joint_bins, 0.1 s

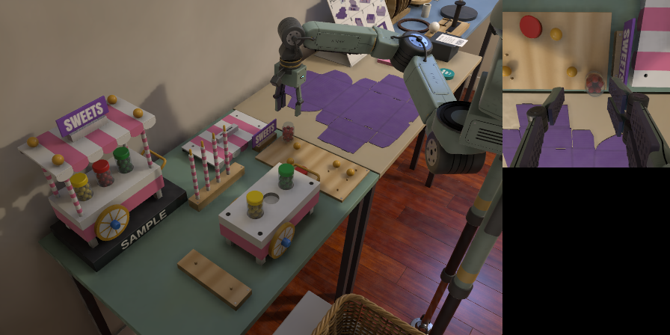R joints 61 103 -77 96 -75 101 -43, 721 -102 164, -1 1 -100, 98 -17 -1, 54. Torso joints 601. Base. Camera 237 963 936, 38 -65 -66, -87 -49 -3

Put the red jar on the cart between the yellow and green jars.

129 123 123 127 122 124 124 116 128 128 128 128
